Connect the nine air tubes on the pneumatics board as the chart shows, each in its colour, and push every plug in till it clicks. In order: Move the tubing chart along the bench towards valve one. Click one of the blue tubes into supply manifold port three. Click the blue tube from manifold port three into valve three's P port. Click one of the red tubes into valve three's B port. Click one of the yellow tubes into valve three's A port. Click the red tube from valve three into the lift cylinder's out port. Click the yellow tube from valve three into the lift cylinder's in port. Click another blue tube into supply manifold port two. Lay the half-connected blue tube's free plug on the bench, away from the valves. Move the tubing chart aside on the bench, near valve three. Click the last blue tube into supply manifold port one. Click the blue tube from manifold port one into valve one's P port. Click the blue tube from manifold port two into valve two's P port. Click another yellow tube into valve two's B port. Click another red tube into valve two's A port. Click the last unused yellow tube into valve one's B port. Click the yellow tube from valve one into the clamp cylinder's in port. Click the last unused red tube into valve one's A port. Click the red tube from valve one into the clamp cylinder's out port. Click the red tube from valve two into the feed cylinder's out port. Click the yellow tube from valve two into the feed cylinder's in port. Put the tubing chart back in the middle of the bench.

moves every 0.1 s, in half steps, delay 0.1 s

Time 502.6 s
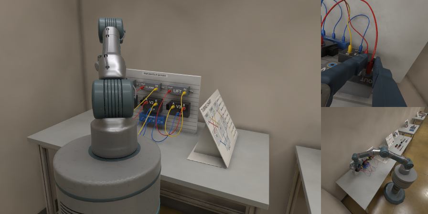C518 R433586614504600509409500541018e447499517

hold
hold
R501496497500500500482
hold
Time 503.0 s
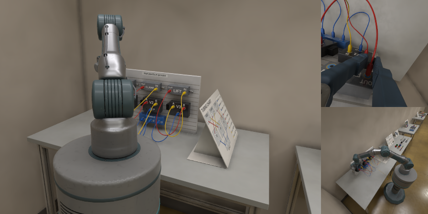C518 R433587614505599511409500541018e446498517

hold
hold
hold
R500496496495500502500
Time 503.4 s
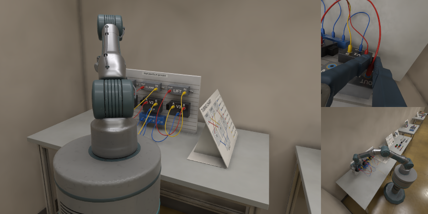C518 R433587614505599511409500541012e446498517

R502492495485500507500
R504492498484500507500
R506494504
R507494510
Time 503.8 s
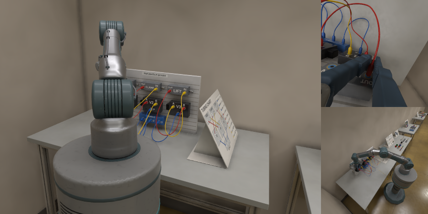C518 R433586614501600501409501541011e447504520

R508494514
R510494517
R511494519
R511494519
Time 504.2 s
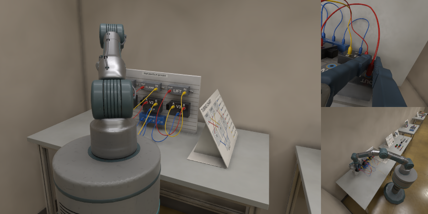C518 R434587615501600500409501541011e448508522

R510490517
hold
R506488508
R504488505
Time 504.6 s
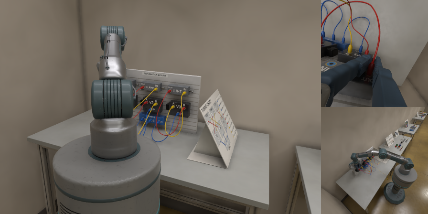C518 R434587616501600501409501541010e448509523

R503488501
R501488497
hold
hold
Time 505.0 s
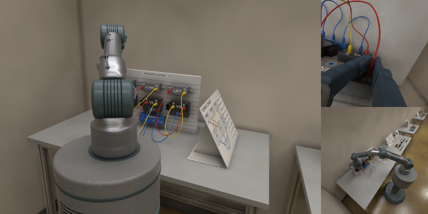C518 R434587616501600501409501541010e448507522

R501488497
R500488496
hold
R500488496502500499510
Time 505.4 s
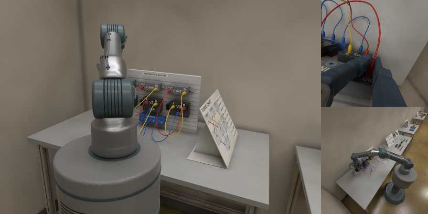C518 R434587616501600501409500541010e448507522

hold
hold
hold
R500498496
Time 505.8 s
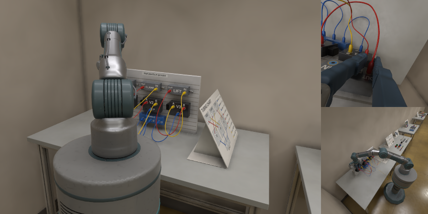C518 R434585616501600502409500541020e448506522

R498478496
R498452490
R502432475499500503500
R508430455496500502500
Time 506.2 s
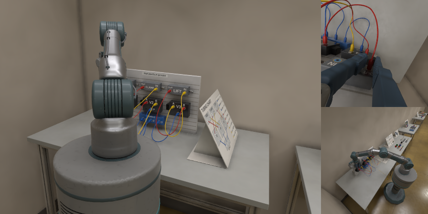C518 R434577614501600501409500541020e448501519

R523454424493498503500
R534484397489498505500
R543506385489498505500
R543520385489498505500
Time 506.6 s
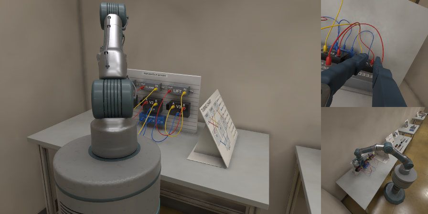C518 R439572597498600496408500540020e451487510

R542530386489498505500
R541534389489500505500
R540538389489500505500
R539544392486498504500
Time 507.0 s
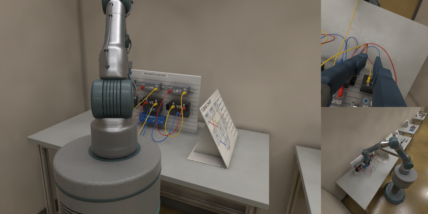C518 R449581570494599489408499539020e458471494

R539548394486498504500
R538552395488498503500
R537554396491498504500
R534558399491498504500
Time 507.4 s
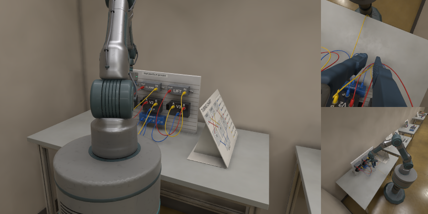C518 R457593547491598480407499538020e462467489

R532564403490498502500
R529570406490498502500
R525574412492498501500
R521578418492500501500
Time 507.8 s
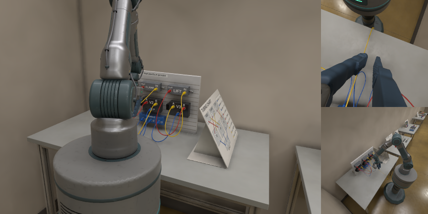C518 R463606530489596475407499537020e465468490

R514576432
R508570450
R502556467
R499540481
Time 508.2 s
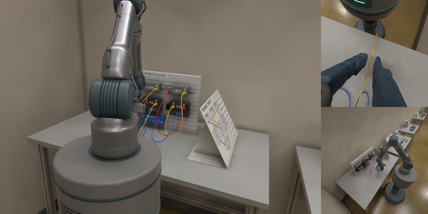C518 R465624516489595471407500537020e469475499

R498520490
hold
hold
hold
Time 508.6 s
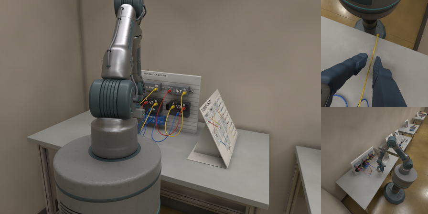C518 R465627515489595472407500537020e469477501

hold
hold
hold
R499498498
R499500498
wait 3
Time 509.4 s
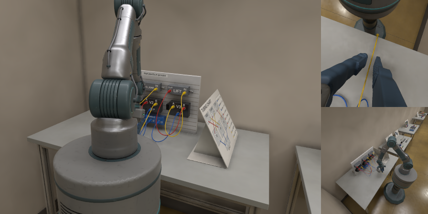C518 R465628516489595472407500537020e468477501

R499506496
R497516493
R497528488
R496536484
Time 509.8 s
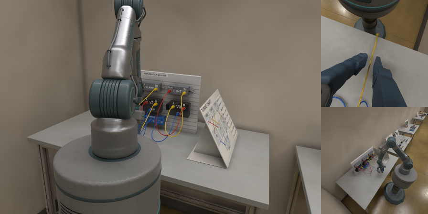C518 R464631514489595471407500537020e468480504

R496536484
R497530486
R498520490
R501512493
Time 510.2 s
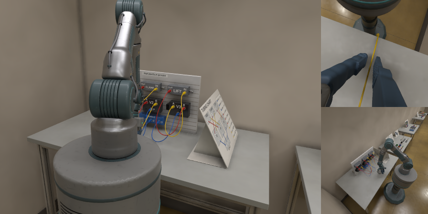C518 R463638512489595471407500537020e468485509

R504506494
R504506494500500500480
R504502494
hold
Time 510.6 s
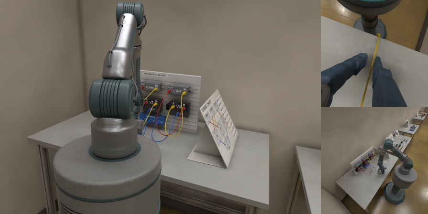C518 R464640511489595471407500537010e469486510

hold
R501498497
hold
hold
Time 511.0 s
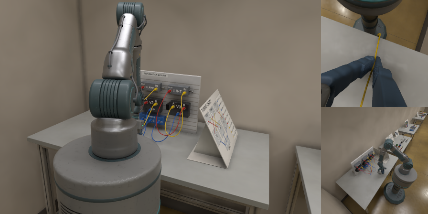C518 R464640511489595471407500537003e469486510

hold
hold
hold
hold
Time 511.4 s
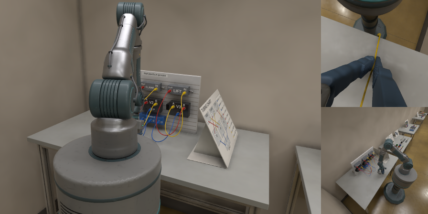C518 R464640511489595471407500537003e469486510

hold
hold
R498490501501502502500
R496478506503504501500
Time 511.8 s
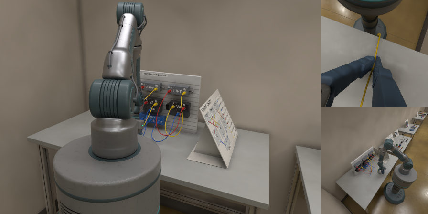C518 R464639512489595472407500537003e469486509

R494462511504506498500
R492448516506508498500
R489434520507508497500
R487426524507508497500
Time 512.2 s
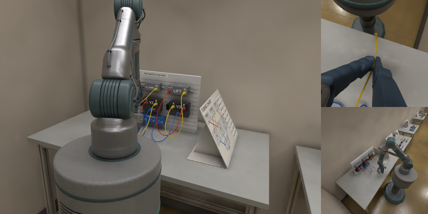C518 R462629515489597476409500542003e467477501

R486422526507506497500
R489420528506504495500
R490420525506500495500
R491424522506496495500
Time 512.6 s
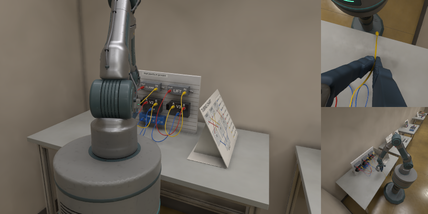C518 R459612521492598482411501545003e463466487

R496434518504490494500
R498442514501486493500
R501452511498482492500
R503462507497480493500
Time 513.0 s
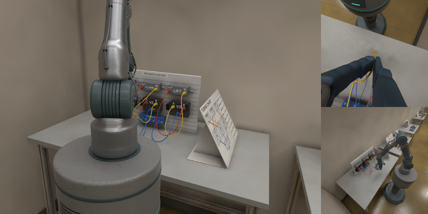C518 R458600525498599483407504537003e461461479

R505472507498480494500
R505482507498482494500
R505492509498486492500
R503500510498490492500
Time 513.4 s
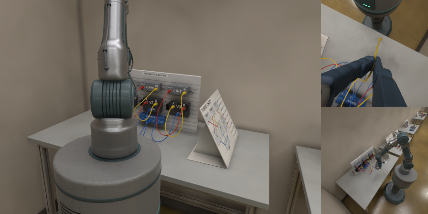C518 R459595527507598481403511523003e459461477

R501508512500496494500
R503514512501500496500
R505518511500502498500
R505520511
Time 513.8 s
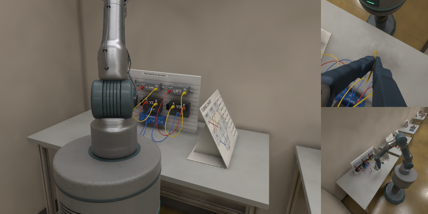C518 R460598530510598481403514521003e458463482

R503522512500504500500
R504524509499504502500
R506522507499504504500
R509520504500502506500
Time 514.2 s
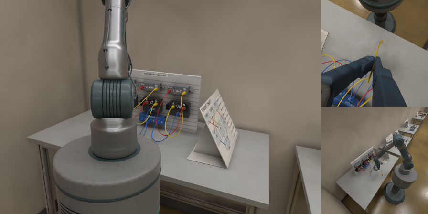C518 R460603533509597479404514523003e458466487

R511518501500500508500
R511516503500498508500
R513514503500496508500
R516512500502494506500
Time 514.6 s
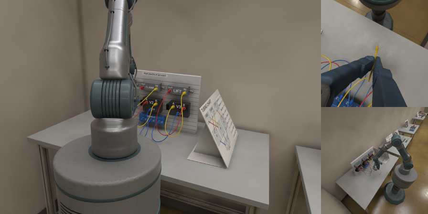C518 R463608534502598479403507522003e462469491

R518510500502494501500
R518510500505492497500
R523512501508488492500
R525510501512486489500
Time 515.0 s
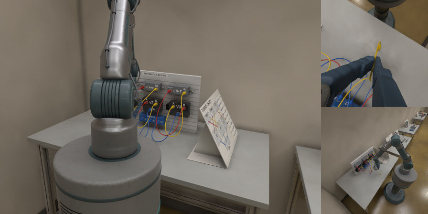C518 R466611535504598482402507517003e463470492

R523508502512486486500
R521506503512486484500
R516504502511490489500
R510502501507494493500
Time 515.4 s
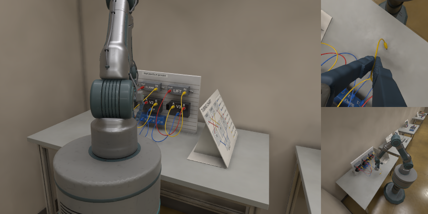C518 R472613536516598492402517508003e462469492

R506500499504496496500
hold
hold
hold
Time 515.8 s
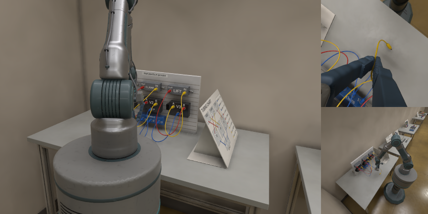C518 R472614536518598493402518506003e461469492

hold
hold
hold
hold
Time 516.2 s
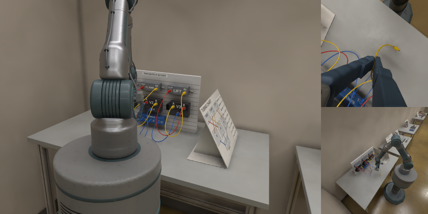C518 R472614536518598493402518506003e461469492

hold
hold
hold
hold
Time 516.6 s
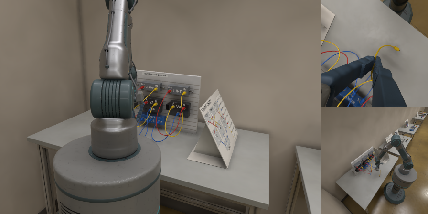C518 R472614536518598493402518506003e461469492

R502496496500500500520
hold
hold
R500498498
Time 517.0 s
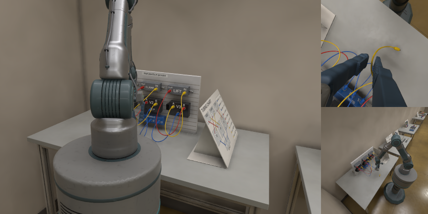C518 R472613536518598493402518506023e461469491

R498494498
R494474500
R488456501502498502500
R484458497500484506500
